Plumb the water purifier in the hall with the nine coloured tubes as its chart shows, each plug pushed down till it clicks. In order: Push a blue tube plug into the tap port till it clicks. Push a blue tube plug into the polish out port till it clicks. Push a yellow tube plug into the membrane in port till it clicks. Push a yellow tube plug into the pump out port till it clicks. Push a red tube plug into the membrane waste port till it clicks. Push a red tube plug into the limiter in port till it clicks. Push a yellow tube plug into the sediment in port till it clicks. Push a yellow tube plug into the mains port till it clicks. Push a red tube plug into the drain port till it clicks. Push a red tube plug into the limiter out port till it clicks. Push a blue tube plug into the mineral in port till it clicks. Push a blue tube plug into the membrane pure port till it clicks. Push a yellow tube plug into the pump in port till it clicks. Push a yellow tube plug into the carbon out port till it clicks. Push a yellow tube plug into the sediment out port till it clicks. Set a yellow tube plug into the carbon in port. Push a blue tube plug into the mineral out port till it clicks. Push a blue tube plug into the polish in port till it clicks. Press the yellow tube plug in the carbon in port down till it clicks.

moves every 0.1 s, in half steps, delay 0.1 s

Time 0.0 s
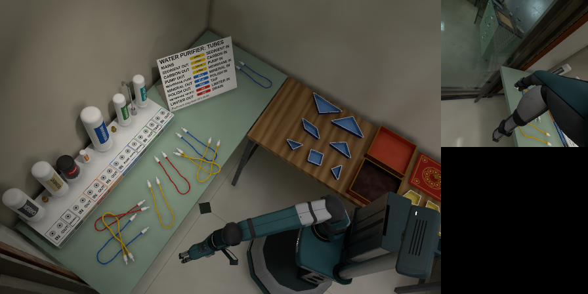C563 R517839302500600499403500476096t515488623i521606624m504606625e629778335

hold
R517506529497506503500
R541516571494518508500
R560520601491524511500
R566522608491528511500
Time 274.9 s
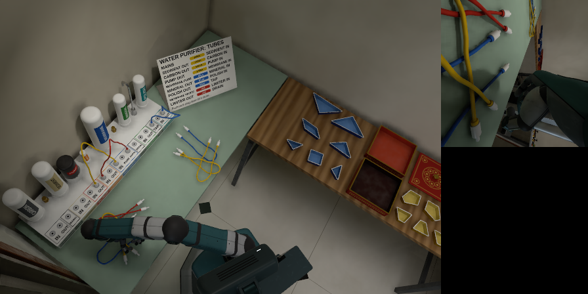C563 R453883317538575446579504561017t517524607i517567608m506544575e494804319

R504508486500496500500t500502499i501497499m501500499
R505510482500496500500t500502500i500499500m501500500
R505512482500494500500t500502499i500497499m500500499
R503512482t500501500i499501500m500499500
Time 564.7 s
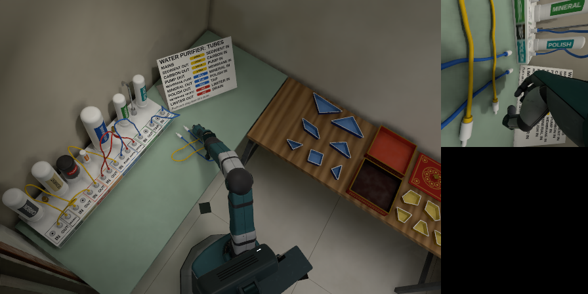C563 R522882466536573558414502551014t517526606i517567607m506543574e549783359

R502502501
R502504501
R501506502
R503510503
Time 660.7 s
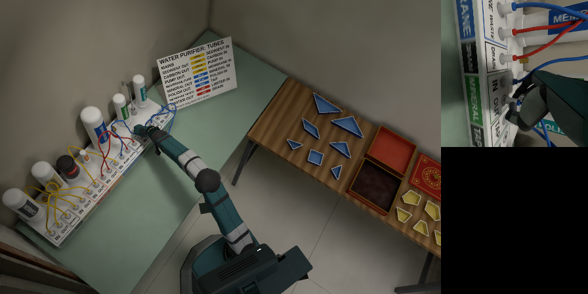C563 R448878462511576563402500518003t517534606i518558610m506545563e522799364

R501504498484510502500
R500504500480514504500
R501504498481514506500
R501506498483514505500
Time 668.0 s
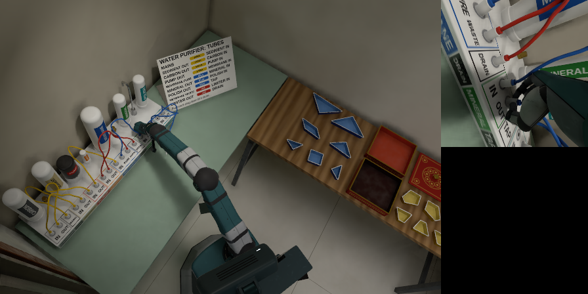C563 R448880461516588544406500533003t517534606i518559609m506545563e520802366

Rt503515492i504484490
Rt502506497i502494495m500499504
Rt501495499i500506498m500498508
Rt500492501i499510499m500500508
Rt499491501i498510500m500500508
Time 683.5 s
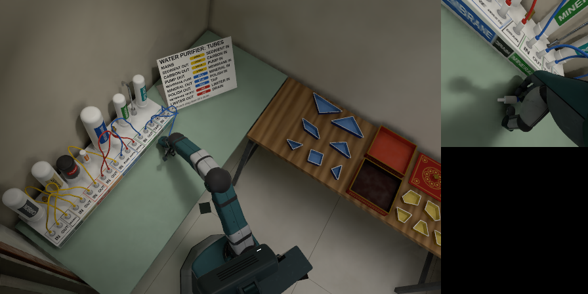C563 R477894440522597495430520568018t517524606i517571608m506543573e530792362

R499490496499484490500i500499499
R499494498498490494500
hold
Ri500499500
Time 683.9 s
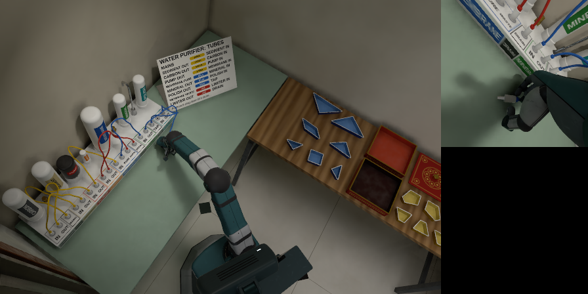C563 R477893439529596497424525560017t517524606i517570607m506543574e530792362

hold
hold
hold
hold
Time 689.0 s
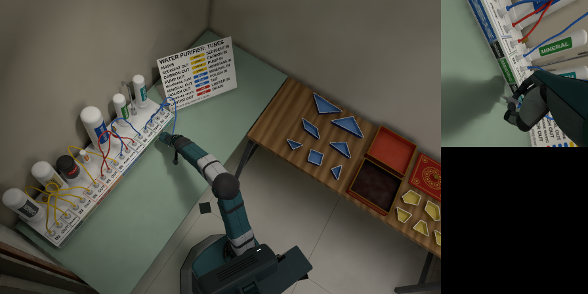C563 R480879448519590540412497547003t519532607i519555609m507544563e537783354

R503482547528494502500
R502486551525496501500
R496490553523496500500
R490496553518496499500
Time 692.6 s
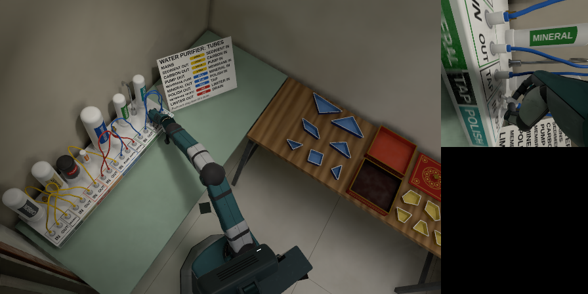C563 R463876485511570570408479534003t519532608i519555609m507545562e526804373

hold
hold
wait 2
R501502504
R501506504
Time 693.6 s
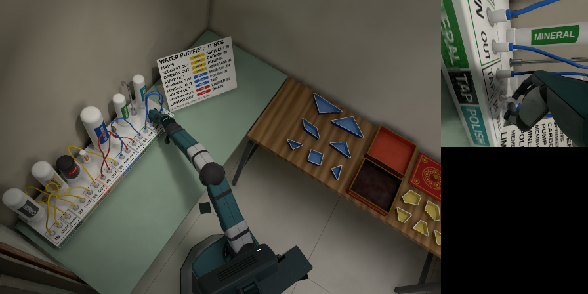C563 R463877485511570570408479534003t519532608i519555609m507545562e526805373

R502504499
R502504499
R502504499500500500500
hold
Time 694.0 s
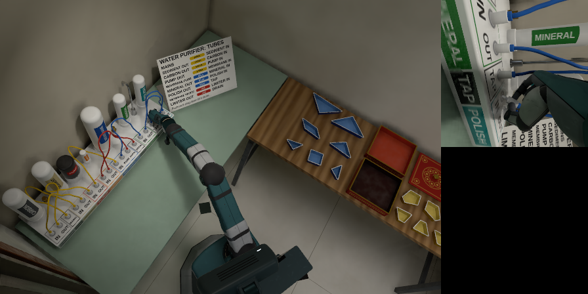C563 R463878485510570570408479534003t519532608i518555610m507545562e526805373

hold
hold
hold
hold
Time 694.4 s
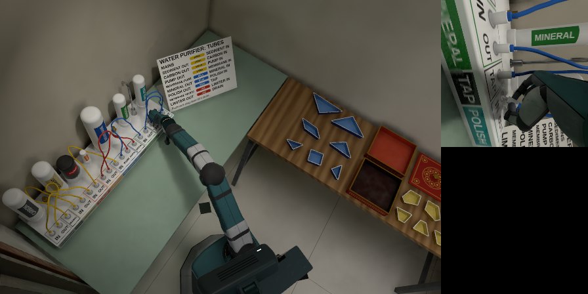C563 R463878485510570570409479534003t518533607i518555610m507545562e526805373

hold
hold
hold
hold
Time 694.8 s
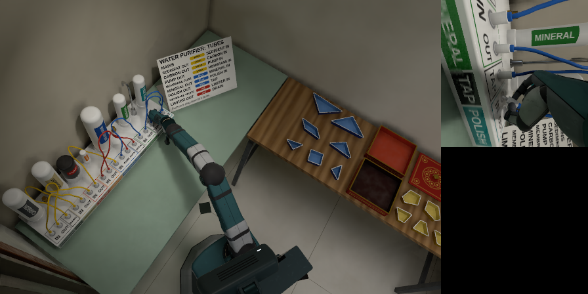C563 R463878485510570570409479534003t518533607i518555610m507545562e526805373

hold
R500504500497500497500
R499504498493500496500
R499504496490500495500
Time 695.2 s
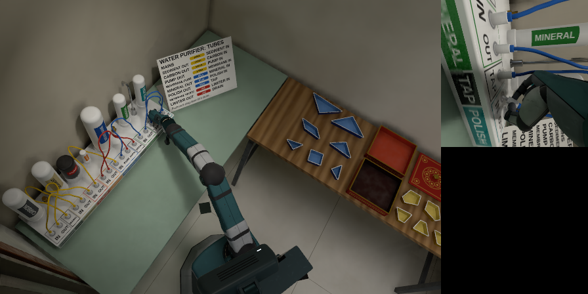C563 R463878484511571570408480535003t518533608i518555610m507545562e526805373

R497506497490500495500
R497506497490500495500t502517489i505479485
R496508495490500495500
R496508495490500495500
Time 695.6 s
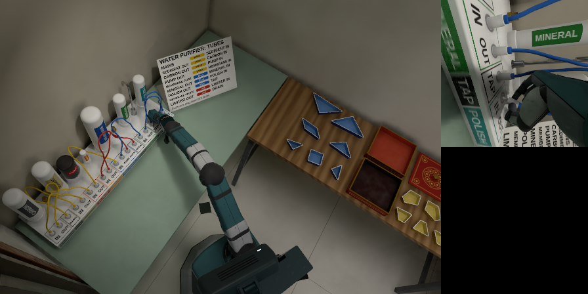C563 R462878484513575565408485536003t517533608i518555610m507545562e526805373

R496510493488500493500
R496512493488500493500
R496512493488500493500
R496514493490500493500
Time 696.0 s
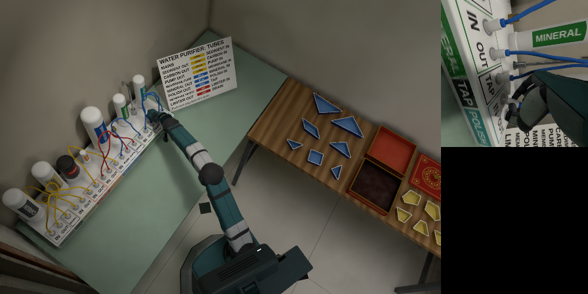C563 R462878483516579560407491536003t516533608i518556610m507545562e525806374

R496514493490500495500
R498512494493500496500
hold
hold
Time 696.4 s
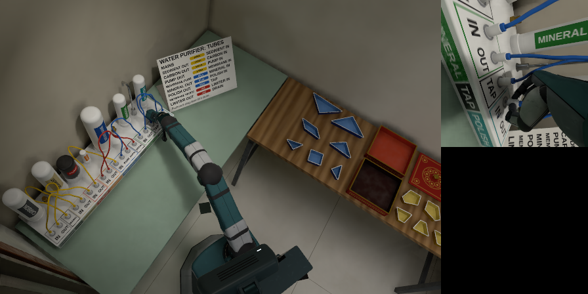C563 R461879482518581555407496536003t516533608i518556611m507545562e524808374

R502506499
R504506501
hold
hold
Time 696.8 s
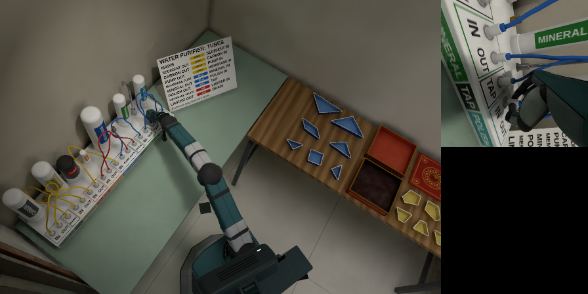C563 R461879482518582555407496536003t516533608i518556611m507545562e524808374

hold
hold
R502508501492504500500
R502508501484508501500
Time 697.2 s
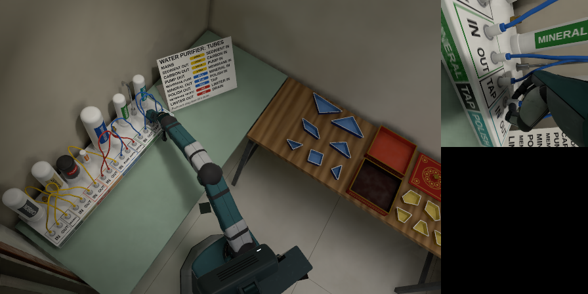C563 R461879482518583553407496538003t516533608i518556611m507545562e524809375

R502510501482510501500
R502512501482510501500
R502512499
R502512499494502500500
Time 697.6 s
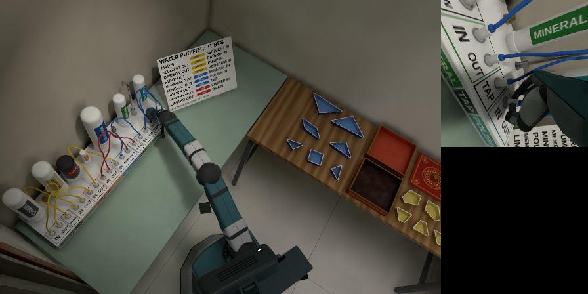C563 R461879482520588544410499543003t516533608i518556611m507545562e523812376

hold
hold
R501512498498500499500
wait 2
R502508499t503516490i504481486m500500502
R500504500t502508496i502492493m500499505
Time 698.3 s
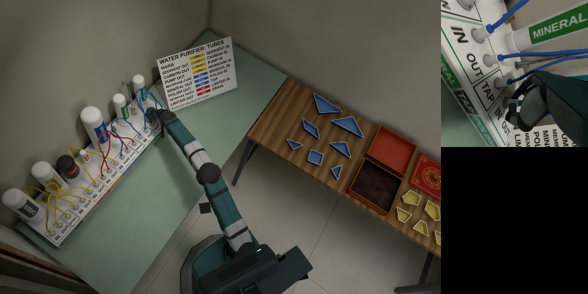C563 R461879482520588543410499544003t516533608i518556611m507545562e523812376

Rt502499498i500506497m500500508
R500502500t501495500i499510498m499499511
R503498503t501494501i499510498m499499510
R506496507t500495500i499508499m499500509
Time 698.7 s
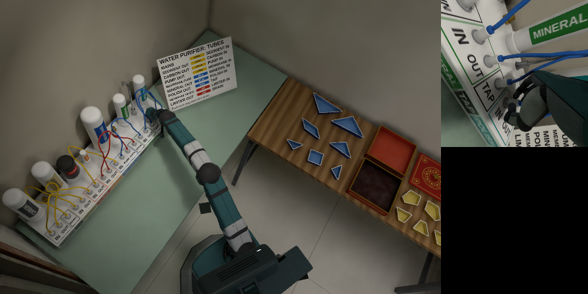C563 R461879481520588543410500544008t518530607i518563608m506544570e523812376

R506496507498502501500t500499499i499505498m500501507
R508496506
R506496507
R504498505i500499500
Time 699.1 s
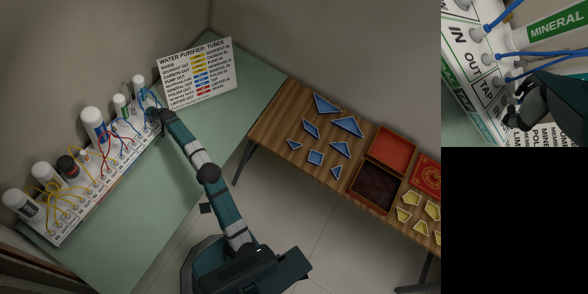C563 R462878482521588542411500545014t518527606i517569606m506543577e524812377

Ri500498501
R503498503500500500500i500497501m500501500
hold
hold
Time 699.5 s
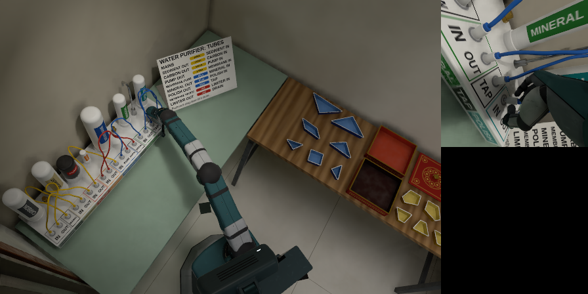C563 R462878482521588542410500545013t518528606i517568607m506544577e524812377

Ri500499500m499500500
Rm499500500
R499500502m499500499
hold
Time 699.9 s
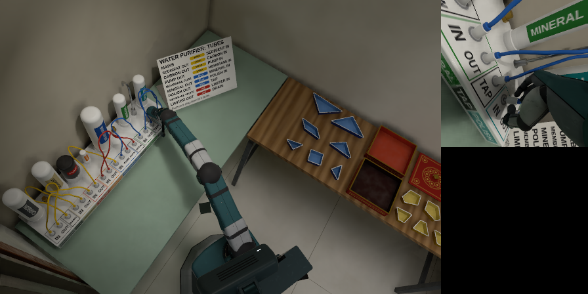C563 R462878482521588542410500545012t518528606i517566607m506543575e524812377

R501498502m500501500
R501498502
hold
hold
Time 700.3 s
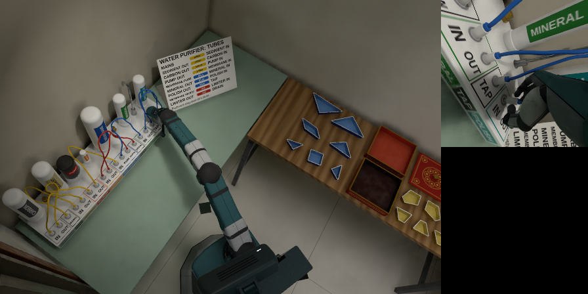C563 R462878482521588542410500545012t518528606i517566607m506544574e524812377

Rm501500501
hold
hold
R501496504
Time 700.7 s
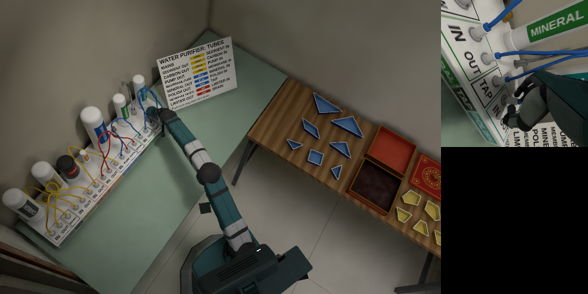C563 R462878482521588542410500544012t518528606i517566607m507543574e524812377

R502494506
hold
hold
hold
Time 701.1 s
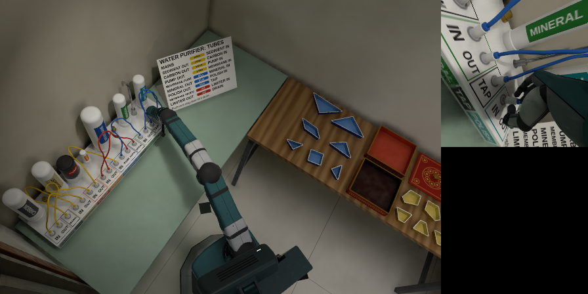C563 R462878483521588542410500545012t518528606i517566607m507543574e524812377

Rt500505500i500495500
hold
R501498504i501495500m499500500
Ri501495500
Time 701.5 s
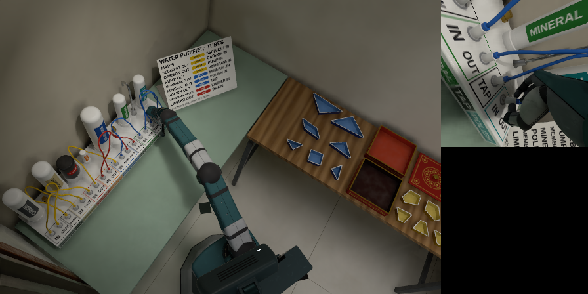C563 R462878483521588542410500545006t518532606i518562608m507543574e524812377

Rt500501500i501495500
Rt500501500i500501500
Rt500499500i500499500
Rt501506497i501492496m500501500
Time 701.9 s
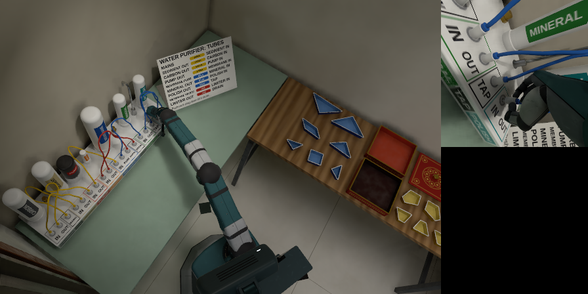C563 R462878483521588542410500544004t518533606i518561608m506543573e524812377

R503500503t501512494i502486493m500500497
R503500503t502516491i503483490
Rm500500497
Rm500500497
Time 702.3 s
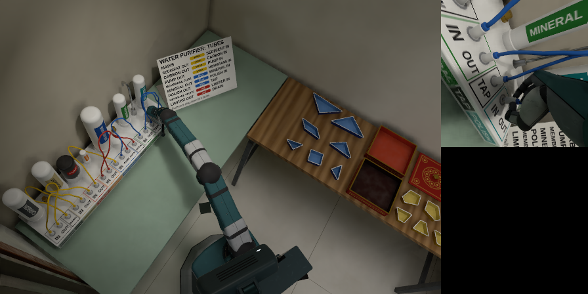C563 R462877483521588543410500544002t518534606i519559608m506543570e524812377

hold
Ri503483490m500500497
hold
hold
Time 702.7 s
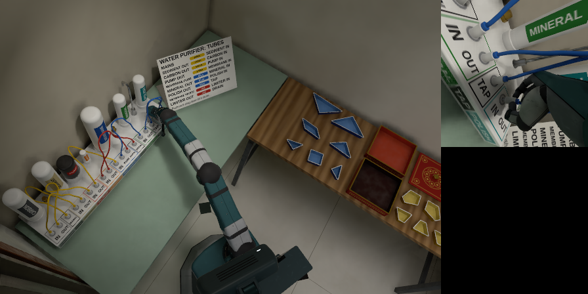C563 R462877483521588542410500544002t518534606i519559607m506543567e524812377

R502502499t502516491m500500497
R502504493
R502510493
R499518496m500501498
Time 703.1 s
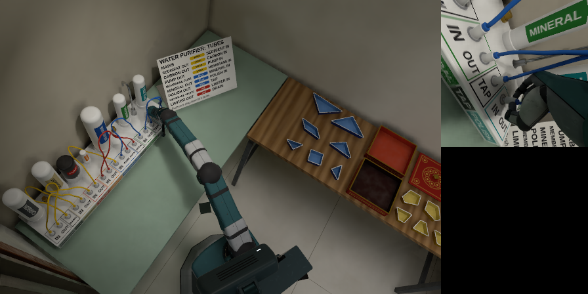C563 R462877482521588543411499545002t518534606i518559608m506544565e524811376

R499524496
R501530496
R501532498
R499532498
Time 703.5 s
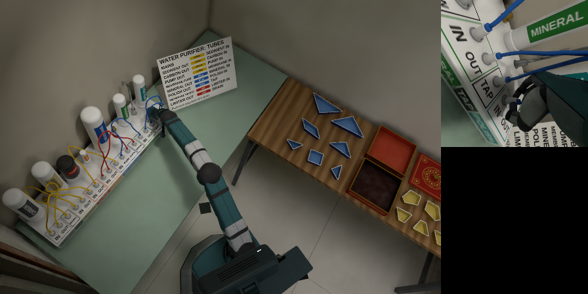C563 R462879482520588543411499545003t517534605i518559608m506545563e524811376

R500532500
hold
hold
R502520499
